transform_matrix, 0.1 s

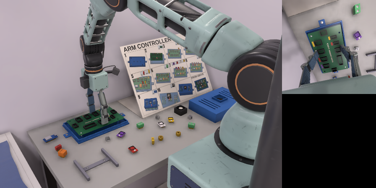R 642 37 45, 1 -1 -100, -100 0 -1, 88. Base. Camera -210 449 598, 72 -52 -45, -59 -81 -1
matrix: 0.004 -1.000 0.013 0.642 -1.000 -0.004 -0.006 0.037 0.006 -0.013 -1.000 0.045; gripper: 0.088
base: 0.000 0.000 0.000

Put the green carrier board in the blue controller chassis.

matrix: 0.004 -1.000 0.013 0.642 -1.000 -0.004 -0.006 0.037 0.006 -0.013 -1.000 0.040; gripper: 0.079
